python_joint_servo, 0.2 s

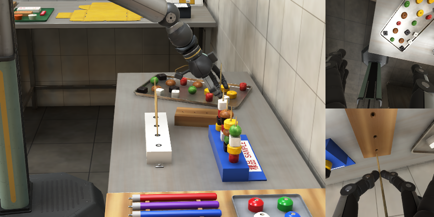R joints 60 73 -86 80 -30 -11 20, 613 -569 111, 55 -8 -83, 29 95 11, 0, tips 0 -9 145, 23 107 125, 0 9 147, -23 33 146. L joints 126 1 -109 92 -71 35 -89, 483 -54 404, 0 0 -100, 0 -100 0, 126, tips 0 76 145, 23 -74 147, 0 -74 147, -23 -74 147. Torso joints 847. Base. Camera 111 -2166 717, 18 91 -37, 98 -19 0
right.servo_j([1.045, 1.271, -1.503, 1.388, -0.529, -0.191, 0.348])
right.gripper.move(0.000)
right.move_thumb(0.000, -0.009, 0.145)
right.move_index(0.023, 0.107, 0.125)
right.move_middle(0.000, 0.009, 0.147)
right.move_ring(-0.023, 0.033, 0.146)
left.servo_j([2.200, 0.025, -1.898, 1.605, -1.238, 0.618, -1.561])
left.gripper.move(0.126)
left.move_thumb(0.000, 0.076, 0.145)
left.move_index(0.023, -0.074, 0.147)
left.move_middle(0.000, -0.074, 0.147)
left.move_ring(-0.023, -0.074, 0.147)
torso.move(0.847)
base.move(0.000, 0.000, 0.000)

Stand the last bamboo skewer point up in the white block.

right.servo_j([1.049, 1.274, -1.500, 1.392, -0.536, -0.191, 0.349])
right.move_thumb(0.000, -0.006, 0.143)
right.move_index(0.023, 0.106, 0.126)
right.move_middle(0.000, 0.004, 0.145)
right.move_ring(-0.023, 0.033, 0.147)
